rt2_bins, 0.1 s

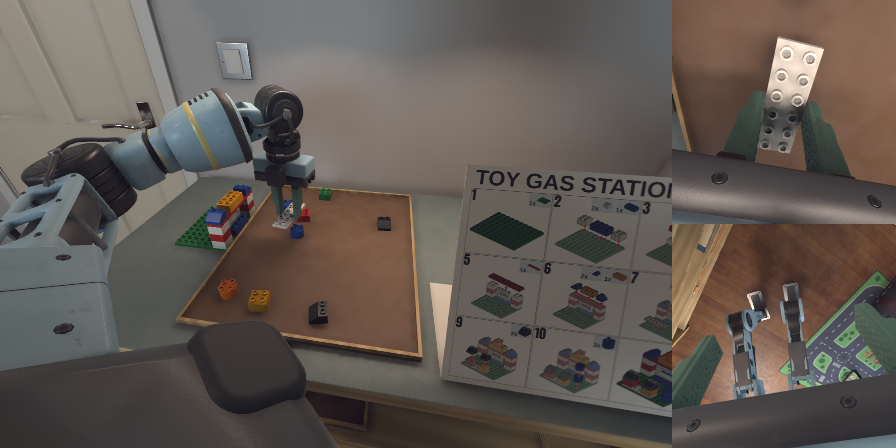R 339 -135 178, 0 0 -100, 0 -100 0, 110. L 428 564 87, 0 0 -100, 56 -83 0, 31. Base. Head 53 34. Camera 182 71 424, 50 66 -57, 80 -60 0

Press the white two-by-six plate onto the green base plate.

0 128 128 128 128 128 128 0 117 144 135 128 128 131 255 128 128 128 128 128
